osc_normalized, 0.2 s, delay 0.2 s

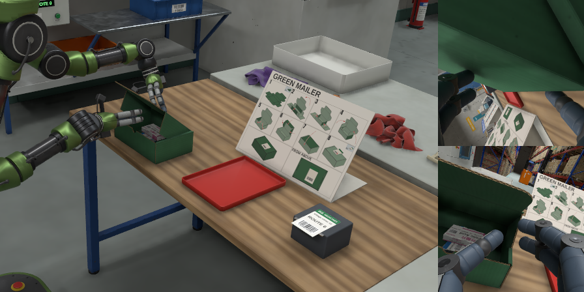R 485 -120 956, 100 2 -7, 5 -91 42, 17, tips 0 -18 145, 12 16 146, -12 16 146. L 677 14 883, -31 -83 -47, 55 25 -80, 81, tips 0 49 146, 12 -50 147, -12 -48 147. Base. Camera -438 -1547 1748, 59 66 -46, 77 -64 7

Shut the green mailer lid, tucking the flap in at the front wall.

[-0.013, 0.134, 0.155, -0.399, -0.098, 0.006, 0.73, 0.000, 0.000, 0.000, 0.000, 0.000, 0.000, 0.000, 0.000, 0.000, 0.000, 0.000, 0.000, 0.000, 0.000, 0.000, -0.23, 0.000, 0.000, 0.000, 0.000, 0.000, 0.000, 0.000, 0.000, 0.000, 0.000, 0.000, 0.000]
